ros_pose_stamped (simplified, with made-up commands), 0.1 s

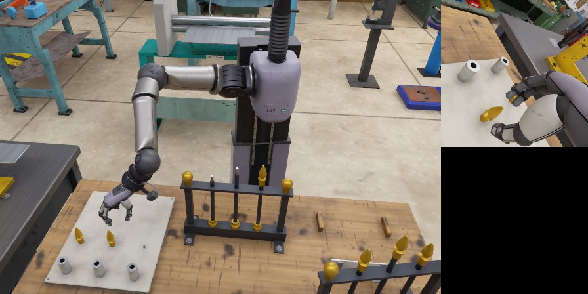R 485 -521 117, 10 -5 -99, 23 -97 7, 36, tips 12 15 105, 20 63 105, 5 63 105, -8 34 56. Base. Camera 1177 -276 906, -79 6 -61, 7 100 0
pose: {position: {x: 0.4850, y: -0.5209, z: 0.1167}, orientation: {x: 0.991, y: 0.118, z: 0.048, w: 0.029}}
gripper: {position: 0.0357}
thumb: {thumb_x: 0.0123, thumb_y: 0.0151, thumb_z: 0.1046}
index: {index_x: 0.0203, index_y: 0.0635, index_z: 0.1051}
middle: {middle_x: 0.0050, middle_y: 0.0634, middle_z: 0.1050}
ring: {ring_x: -0.0083, ring_y: 0.0337, ring_z: 0.0560}
base: {forward: 0.0000, left: 0.0000, turn_left: 0.000}

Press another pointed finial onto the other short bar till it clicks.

pose: {position: {x: 0.4851, y: -0.5539, z: 0.0811}, orientation: {x: 0.993, y: 0.114, z: 0.006, w: 0.005}}
gripper: {position: 0.0359}
thumb: {thumb_x: 0.0124, thumb_y: 0.0144, thumb_z: 0.1045}
index: {index_x: 0.0204, index_y: 0.0638, index_z: 0.1051}
middle: {middle_x: 0.0049, middle_y: 0.0640, middle_z: 0.1049}
ring: {ring_x: -0.0091, ring_y: 0.0337, ring_z: 0.0555}
base: {forward: -0.0001, left: -0.0001, turn_left: 0.000}
